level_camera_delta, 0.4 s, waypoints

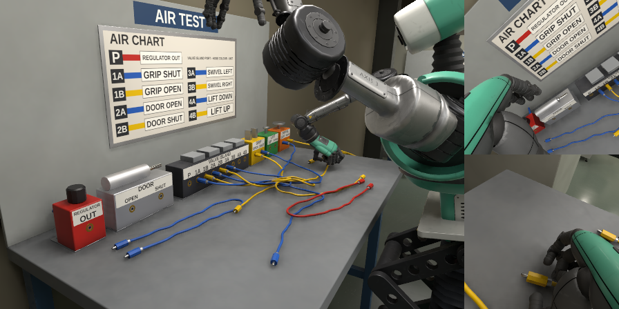R 381 390 1288, 17 91 37, 89 1 -45, 25, tips 17 18 107, 17 72 108, 7 43 74, -10 40 66, -21 39 59. L 14 -84 800, 0 100 0, 83 0 -56, 96, tips 15 12 123, 21 -106 124, 4 -106 125, -13 -107 122, -28 -104 102. Base. Camera 404, 0 27 96, 100 0 0

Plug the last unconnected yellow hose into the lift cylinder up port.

R501515500500500500492t500505499i500495500m500501499r500500499l501500499 L500500500 B500500500
